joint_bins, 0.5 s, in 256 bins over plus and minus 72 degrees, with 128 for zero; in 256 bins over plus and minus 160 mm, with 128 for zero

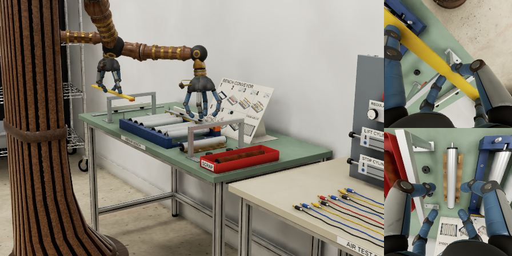R joints -58 52 101 104 -56 -84 -94, 594 -297 971, 0 -14 -99, 71 70 -10, 83, tips 0 -52 179, 52 0 179, 0 51 179, -52 0 178. L joints 93 60 -113 119 53 -87 33, 463 428 992, 0 0 -100, -100 1 0, 23, tips 0 23 178, 131 0 169, 0 -19 178, -130 0 170. Torso joints 581. Base. Camera -933 -2466 1568, 54 80 -24, 83 -56 0

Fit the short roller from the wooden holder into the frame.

128 121 135 113 134 140 135 109 128 128 128 128 128 128 128 128 128 128 128 128 128 128 128 128 128 128 128 10 128 128 128 128 128 128 128 128 128 128 128 128 127 128 128 128
